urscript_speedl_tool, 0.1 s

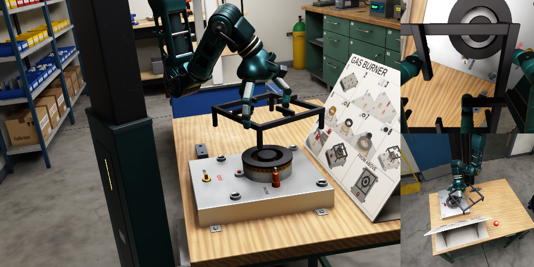R 112 343 947, -2 100 -3, -100 -2 0, 100, tips 0 -67 152, 61 36 154, -32 19 152. Base. Camera 523, -4 37 93, 99 11 0

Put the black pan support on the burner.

speedl(in_tool([0.176, 0.056, 0.048, 0.03, 0.00, 0.71]), a=5)
rq_move(108)
set_thumb([0.000, 0.000, 0.000])
set_index([0.000, 0.000, 0.000])
set_middle([0.000, 0.000, 0.000])
set_base([0.000, 0.000, 0.00])
